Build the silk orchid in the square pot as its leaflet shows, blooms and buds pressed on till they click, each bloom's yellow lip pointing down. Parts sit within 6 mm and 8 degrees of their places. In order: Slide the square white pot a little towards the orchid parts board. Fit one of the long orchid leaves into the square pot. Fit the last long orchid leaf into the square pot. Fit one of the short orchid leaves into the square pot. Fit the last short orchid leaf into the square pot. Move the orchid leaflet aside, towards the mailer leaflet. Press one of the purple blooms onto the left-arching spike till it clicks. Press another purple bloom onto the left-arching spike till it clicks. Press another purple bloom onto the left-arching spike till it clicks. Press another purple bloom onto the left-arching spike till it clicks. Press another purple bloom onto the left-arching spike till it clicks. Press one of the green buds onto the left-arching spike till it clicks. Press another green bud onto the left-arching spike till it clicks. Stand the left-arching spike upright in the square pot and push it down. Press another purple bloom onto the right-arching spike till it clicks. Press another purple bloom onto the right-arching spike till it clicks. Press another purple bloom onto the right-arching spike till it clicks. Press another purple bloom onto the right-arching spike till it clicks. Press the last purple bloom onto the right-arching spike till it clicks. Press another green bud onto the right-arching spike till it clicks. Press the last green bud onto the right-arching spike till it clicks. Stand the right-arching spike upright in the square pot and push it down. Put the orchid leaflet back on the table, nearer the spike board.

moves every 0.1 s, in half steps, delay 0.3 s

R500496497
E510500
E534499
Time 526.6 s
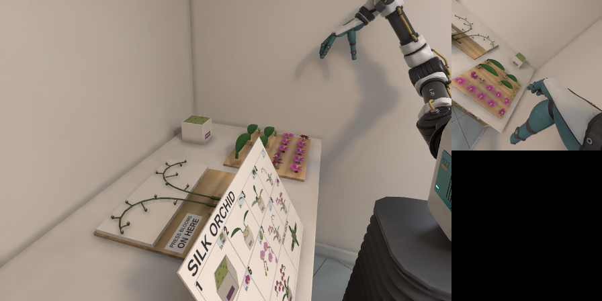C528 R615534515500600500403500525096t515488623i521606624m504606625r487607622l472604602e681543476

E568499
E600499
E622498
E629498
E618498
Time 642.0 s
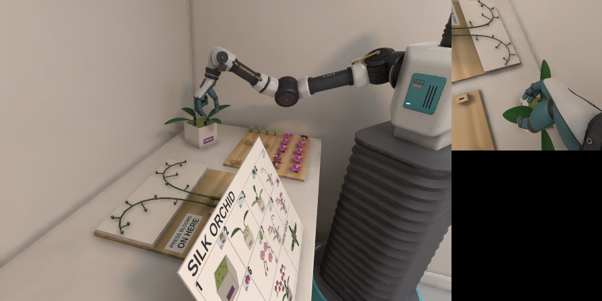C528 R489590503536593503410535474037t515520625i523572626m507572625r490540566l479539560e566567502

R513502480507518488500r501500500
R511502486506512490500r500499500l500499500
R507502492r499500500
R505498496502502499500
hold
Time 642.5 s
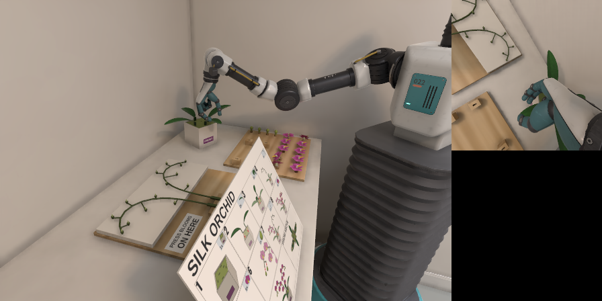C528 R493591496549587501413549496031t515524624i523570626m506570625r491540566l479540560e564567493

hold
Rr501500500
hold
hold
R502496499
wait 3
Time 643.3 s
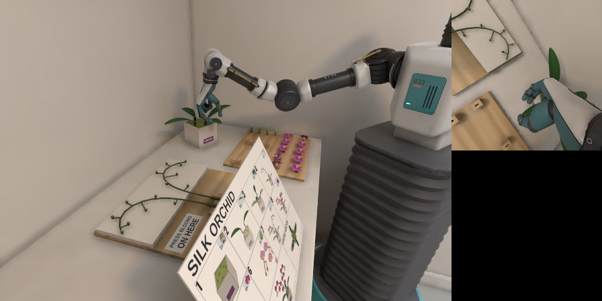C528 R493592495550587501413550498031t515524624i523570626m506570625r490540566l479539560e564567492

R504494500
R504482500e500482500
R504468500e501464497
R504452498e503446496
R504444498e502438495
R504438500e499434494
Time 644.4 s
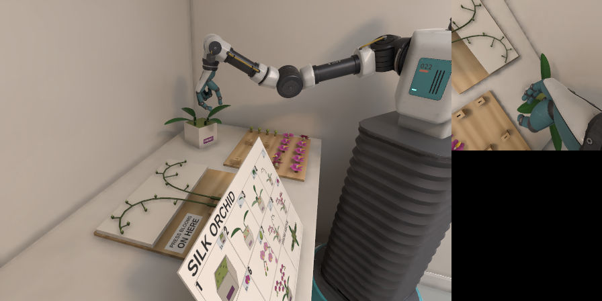C528 R493577495550587501413550498031t515524624i523570626m506570625r490540566l479539560e564550490

R504452500e502444499
R504452498e502444499
R504450498e501444497
R504452498e499446498
R504456498e500450500
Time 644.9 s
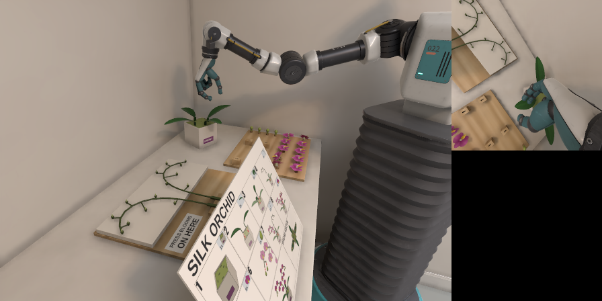C528 R493565495550587501413550498031t515524624i523570626m506570625r490540566l479539560e564537490

R504460498e500452500
R504464500e501456502
R504476500e501468502
hold
hold
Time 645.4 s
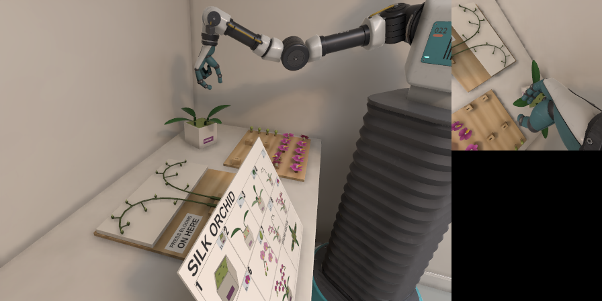C528 R493556495550587501413550498031t515524624i523570626m506570625r490540566l479539560e565525489

hold
hold
hold
hold
B501502499
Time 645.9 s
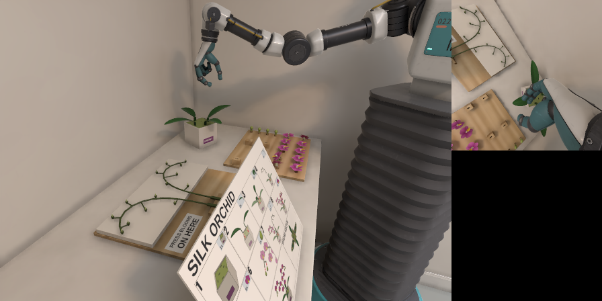C528 R492555495550587501413550498031t515524624i523570626m506570625r490540566l479539560e565524489

B503506498
B505512497
B508517496
B510523494
B513528492
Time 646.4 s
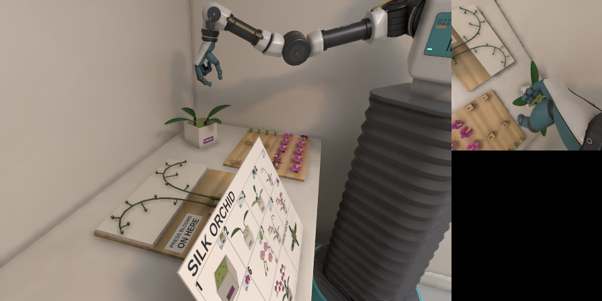C528 R493555495550587501413550498031t515524624i523570626m506570625r490540566l479539560e566524487

B515533491
B517537490
B519542488
B522545487
B524550486
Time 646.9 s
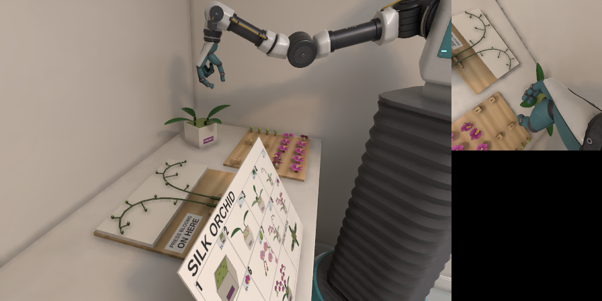C528 R496554483550587500413550501031t515524624i523570626m506570625r490540566l479539560e568524473

B525554485
B527557484
B528559484
B529562483
B531565482
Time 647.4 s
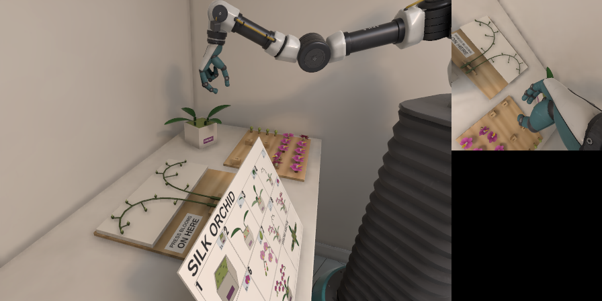C528 R500554464550587497414550505031t515524624i523570626m506570625r490540566l479539560e572524449

B532567482
B532568481
B532569481
B532568481
B533568481
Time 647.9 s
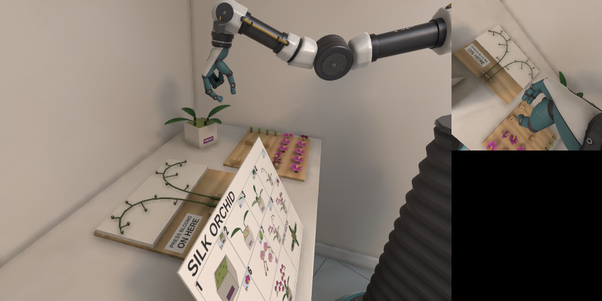C528 R504554438550587494414550510031t515524624i523570626m506570625r490540566l479539560e576524418

B533570480
B532568481
B532567482
B531565482
B529563483
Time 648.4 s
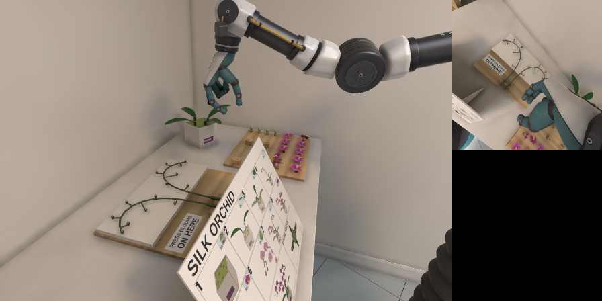C528 R507554409549587490415550517031t515524624i523570626m506570625r490540566l479539560e577524385

B529561483
B528558484
B526554485
B524551486
B522547486
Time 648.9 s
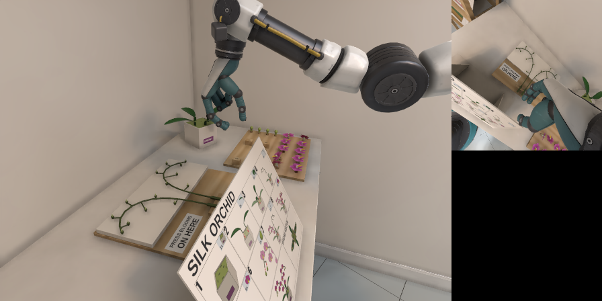C528 R508554383548587487416550522031t515524624i523570626m506570625r490540566l479539560e576524354

B520544487
B517539489
R506496500 B516535491
B514529492
B511524493
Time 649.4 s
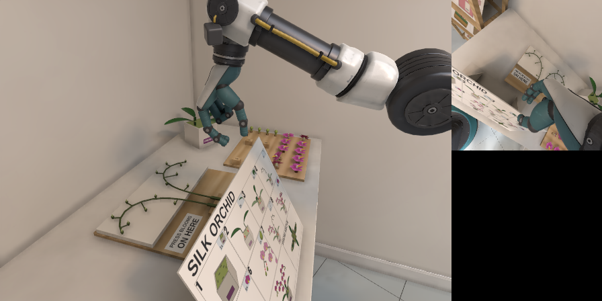C528 R507554363548587485417550526031t515524624i523570626m506570625r490540566l479539560e574524332

B508519495
B506514497
B504508498
hold
hold
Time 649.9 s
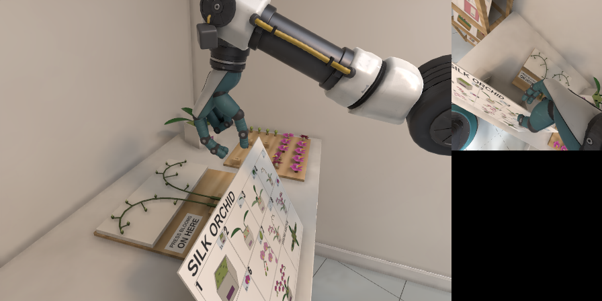C528 R507554352547587484418550528031t515524624i523570626m506570625r490540566l479539560e573524321

hold
hold
hold
R505512491t500505500i500494500m500495500
R510530490
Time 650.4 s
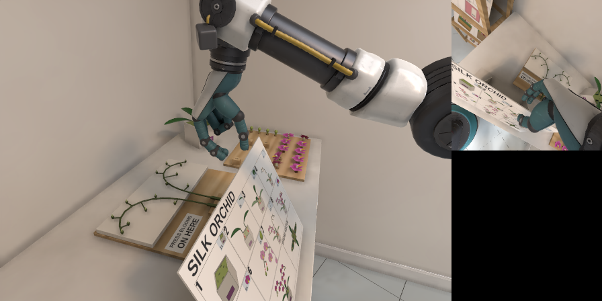C528 R507554352547587483418550528031t515524624i523570626m506570625r490540566l479539560e573524320

R511544488m500495500
R511546488m500499500
R511548486t500506499i500496499m500497499r500500498l500501499
R512550484t500501500i500499500m500498500r499500500
R512544487t500505499i500497499m500496499r500500499
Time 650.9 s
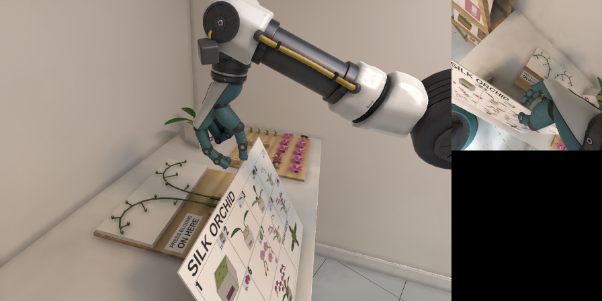C528 R508561350547587484418550529021t515528624i523564626m506565625r490540566l479539560e575530321

R514536488t500499500i500502500m500501500r500500501l500500501
R513524493
R513516495
R508508497
hold
